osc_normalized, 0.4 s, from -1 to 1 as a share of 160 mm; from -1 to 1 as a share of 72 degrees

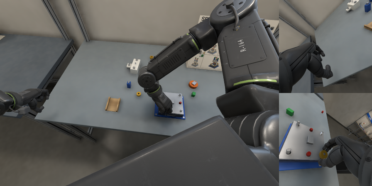R 302 -228 61, 0 -1 -100, -87 -50 0, 33, tips 13 16 104, 20 62 105, 6 62 106, -8 34 56, -18 33 50. L 491 257 132, 0 0 -100, -92 40 0, 20, tips 14 -17 90, 14 -62 92, 5 -36 62, -9 -34 55, -18 -32 50. Base. Head -23 57. Camera 118 -27 583, 50 -21 -84, -39 -92 0

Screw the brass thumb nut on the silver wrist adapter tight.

[-0.003, -0.007, -0.003, 0.000, 0.001, 0.054, 0.44, -0.001, 0.035, 0.000, 0.000, -0.025, 0.000, 0.000, -0.038, 0.000, 0.000, 0.000, 0.000, 0.000, 0.000, 0.000, 0.000, 0.000, 0.000, 0.000, 0.000, 0.000, 0.50, 0.000, 0.000, 0.000, 0.000, 0.000, 0.000, 0.000, 0.000, 0.000, 0.000, 0.000, 0.000, 0.000, 0.000, 0.000, 0.000, 0.000, 0.000, 0.000, 0.000]
